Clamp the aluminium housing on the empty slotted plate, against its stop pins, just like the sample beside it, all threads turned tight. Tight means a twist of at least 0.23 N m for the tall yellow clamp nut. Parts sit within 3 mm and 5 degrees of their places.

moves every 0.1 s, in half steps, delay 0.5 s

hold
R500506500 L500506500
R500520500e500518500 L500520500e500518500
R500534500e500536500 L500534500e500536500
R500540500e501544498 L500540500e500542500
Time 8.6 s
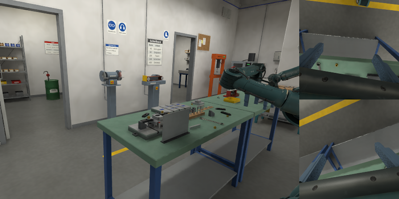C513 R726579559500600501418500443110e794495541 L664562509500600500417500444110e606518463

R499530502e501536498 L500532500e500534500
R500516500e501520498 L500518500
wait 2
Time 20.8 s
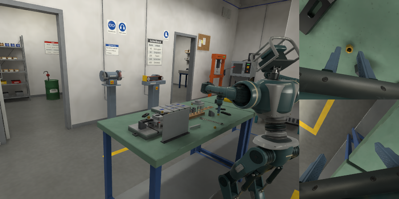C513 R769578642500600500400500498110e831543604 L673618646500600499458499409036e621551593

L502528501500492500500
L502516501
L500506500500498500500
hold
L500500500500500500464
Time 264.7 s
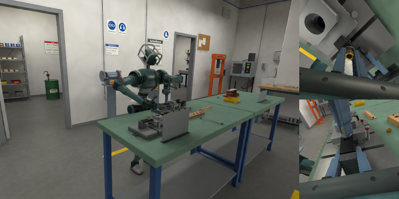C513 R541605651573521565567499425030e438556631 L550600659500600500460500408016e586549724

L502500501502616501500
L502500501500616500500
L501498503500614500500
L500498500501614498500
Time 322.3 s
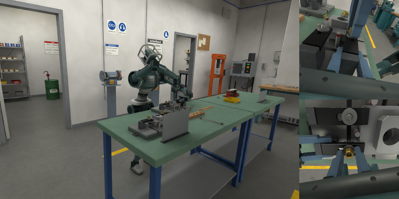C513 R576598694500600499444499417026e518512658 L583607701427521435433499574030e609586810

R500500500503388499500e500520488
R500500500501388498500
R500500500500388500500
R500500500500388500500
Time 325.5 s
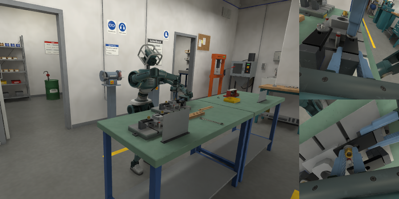C513 R576598694500600500594500535016e518529648 L583607701427521435433499575030e609586810

R500500500500616500500
R500500500500616500500
R500500500500614500500
R500500500499614502500
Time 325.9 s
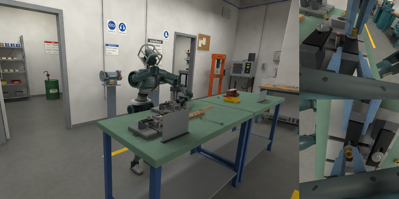C513 R576598694500600500589500454016e518525650 L583607701427521435433499575030e609587810

R500500500499616502500
R500500500498616499500e500466526
R500500500498614499500
R500500500498614499500
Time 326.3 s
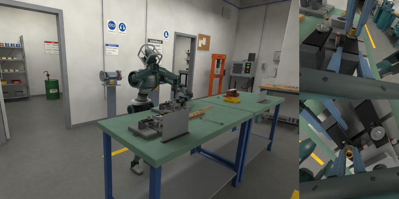C513 R576598694500600500525500403016e517519653 L583607701427521435433499575030e609586810

R500500500500614500500
R500500500500616500500
R500500500499614502500
R500500500497612501500
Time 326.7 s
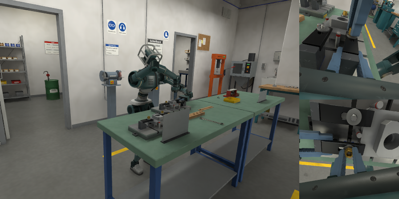C513 R576598694500600500444500417016e518514657 L583607701427521435433499575030e609586810

R500500500498602499500
R499500497498588499500e499474538
R499500497500552500500
R501500498500518500500
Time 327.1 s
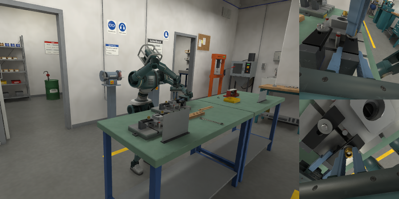C513 R576598694500600500401500486016e517507662 L583607701427521435433499575030e609586810

hold
hold
R500500500497500501510
hold
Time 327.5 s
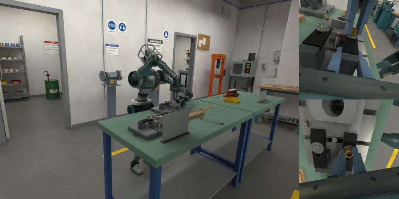C513 R576598694500600500415500552016e518502670 L583607701427521435433499574030e609587810

R498500499500500500500
hold
R500500500500494500500
R502500501500482500500
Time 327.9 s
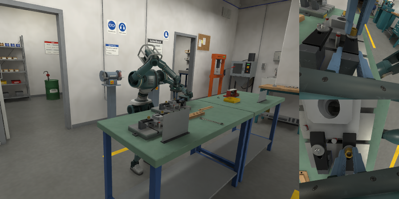C513 R576598694500600500416500555016e518501671 L583607701427521435433499574030e609587810

R500500500500462500500
R500500500500438500500
R499500502500416500500
R500500500502400501500
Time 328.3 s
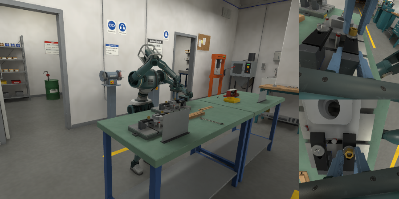C513 R576598694500600500416500554026e518501671 L583607701427521435433499574030e609587810

R500500500502390501500
R500500500500388500500
R500500500501388498500
R500500500502388501500
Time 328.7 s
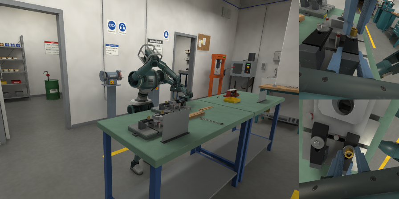C513 R576598694500600500403500523026e518503668 L583607701427521435433499574030e609587810

R500500500502388501500e503526478
R502500501500388500500
R500500500501388498500
R500500500502388501500
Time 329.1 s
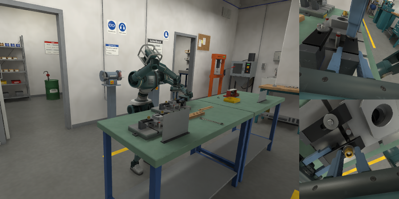C513 R576598694500600499415500447026e518509661 L583607701427522435433499574030e609587810

R500500500502386501500
R500500500500386500500e499522487
R500500500501388498500
R499500502500388500500
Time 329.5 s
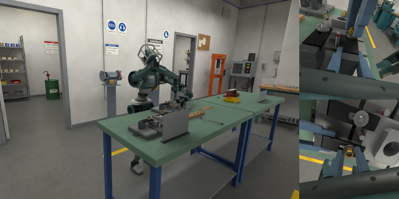C513 R576598694500600499481499402026e518515656 L583607701427521435433499574030e608586810

R500500500502388501500
R500500500502388501500e501518491
R500500500500388500500
R500502500500388500500
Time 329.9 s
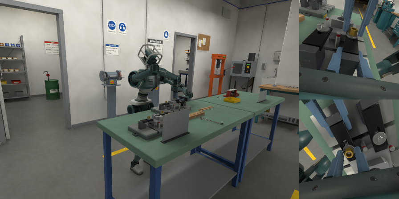C513 R576598694500600499559499420026e518521652 L583607701427521435433499574030e609586810

R502500501502386501500
R500500500502388501500
R500500500500388500500e501512496
R500500500500388500500
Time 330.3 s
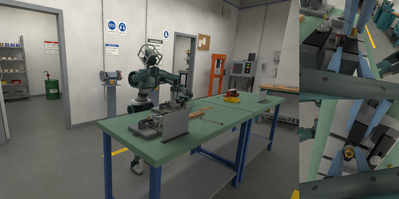C513 R576598694500600500599500488026e518526649 L583607701427521435433499575030e609587810

R500500500500394500500
R500500500502404501500
R500500500502430501500
R500500500500468500500
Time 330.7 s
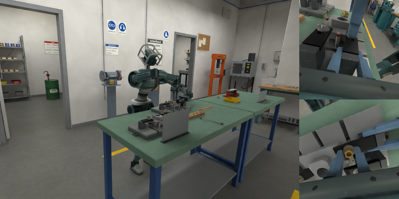C513 R576598694500600500583500556026e518531648 L583607701427521435433499575030e609586810

hold
hold
R500500500500500500474
hold
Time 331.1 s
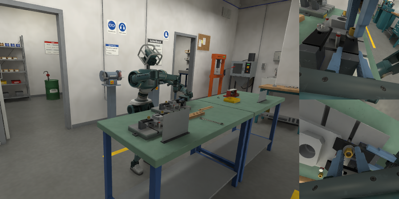C513 R576598694500600500513500599026e518534647 L583607701427521435433499574030e608586810

hold
hold
hold
hold
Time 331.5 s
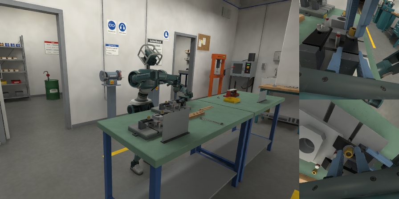C513 R576598694500600500506500600026e518534647 L583607701427521435433499574030e608586810

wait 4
R503502499
hold
hold
hold
R500502500499516497500
R500502500499534497500
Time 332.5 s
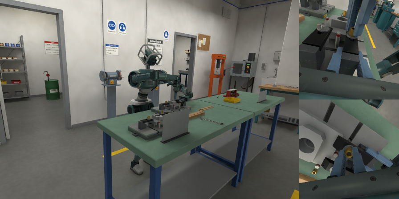C513 R576598694500600500505500600016e518534647 L583607701427521435433499575030e609586810

R500502500500552500500e499486504
R501502498500564500500
R500502500500570500500
R500502500498570499500
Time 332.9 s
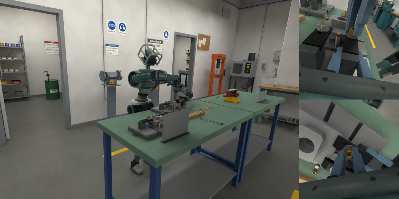C513 R576598694499600500506500600016e518534647 L583607701427521435433499574030e608586810

R500502500498570499500
R500502500500570500500
R501502498500570500500
R501502498500570500500
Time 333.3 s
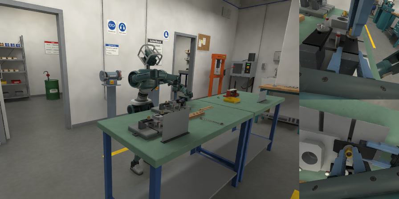C513 R576598694500600500545500590016e518532647 L583607701427521435433499574030e609587810

R500502500499570502500e500482507
R500502500499570502500
R500502500498572499500
R500502500498572499500
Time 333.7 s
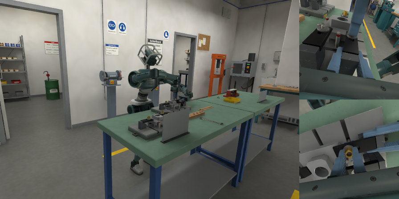C513 R576598694500600500583500556016e518530648 L583607701427521435433499574030e609587810

R500502500500570500500
R500502500500570500500
R500502500500570500500
R500502500500570500500
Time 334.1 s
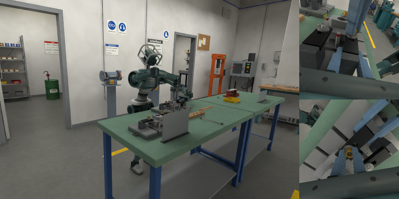C513 R576598694500600500600500508016e518527649 L583607701427521435433499574030e609587810

R500502500500570500500
R500502500499570502500e501482510
R500502500499570502500
R500502500500572500500
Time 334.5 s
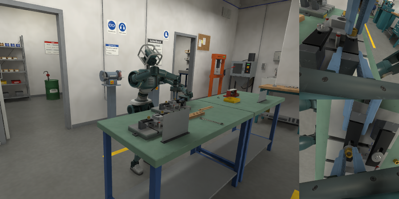C513 R576598694500600500590499457016e518525650 L583607701427521435433499574030e609587810

R500502500500570500500
R501502498500568500500
R501502498502552501500
R501502498502534501500
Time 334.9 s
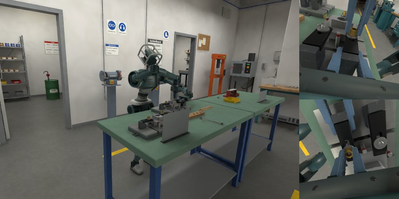C513 R576598694500600499563499423016e518522651 L583607701427521435433499574030e609586810

R501502498499526502500
R501502498499524502500
R501502498500524500500e500490507
R501502498500524500500
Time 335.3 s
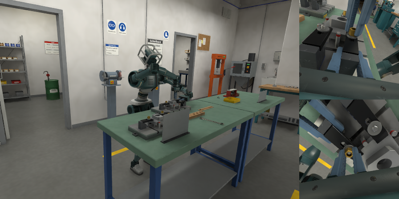C513 R576598694501600499512499401016e518519653 L583607701427521435433499574030e609586810

R501502498500522500500
R501502498500522500500
R501502498500524500500
R503502499500524500500
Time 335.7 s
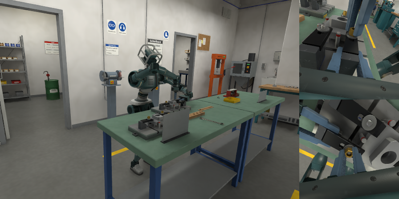C513 R576598694500600500493500400016e518518654 L583607701427521435433499574030e608586810

R503502499499524502500
R501502498499524502500
R501502498500524500500
R501502498500524500500
